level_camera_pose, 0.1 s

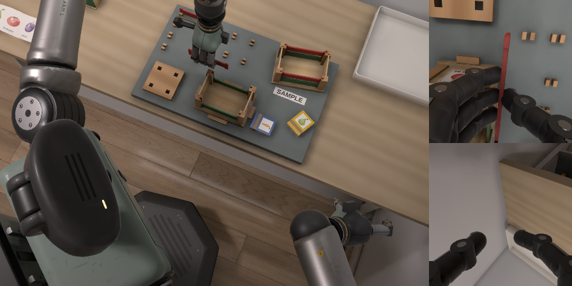R 365 1000 112, 76 62 20, -64 68 35, 27, tips 0 -23 145, 23 102 129, 0 21 146, -23 102 129. L -22 1100 581, -5 99 -9, 40 10 91, 0, tips 0 9 144, 23 -6 147, 0 -7 146, -23 -7 146. Base. Camera 1235, 0 96 29, 100 0 0
R591750278576562520436568535027t500500500i500500500m500500500r500500500 L494775395495599491540510591000t500500500i500500500m500500500r500500500 B500500500

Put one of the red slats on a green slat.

L503773388496599490539511591000t500476486i500515493m500513494r500512494
